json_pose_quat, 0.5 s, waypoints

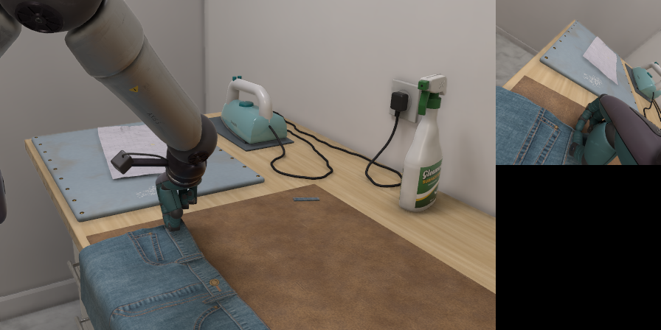R 411 -89 17, 0 0 -100, 39 92 0, 0, tips 18 36 106, 19 50 108, 7 45 65, -10 42 58, -21 41 52. Camera -77 -815 487, 63 68 -37, 74 -68 1
{"arm": {"position": [0.411, -0.089, 0.017], "rotation": [0.002, -0.201, -0.980, 0.000], "gripper": 0.000, "thumb": [0.018, 0.036, 0.106], "index": [0.019, 0.050, 0.108], "middle": [0.007, 0.045, 0.065], "ring": [-0.010, 0.042, 0.058], "little": [-0.021, 0.041, 0.052]}}

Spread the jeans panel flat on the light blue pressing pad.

{"arm": {"position": [0.424, -0.084, 0.029], "rotation": [0.003, -0.201, -0.980, 0.000], "thumb": [0.018, 0.040, 0.105], "index": [0.020, 0.046, 0.105], "ring": [-0.010, 0.041, 0.058], "little": [-0.021, 0.040, 0.053]}}
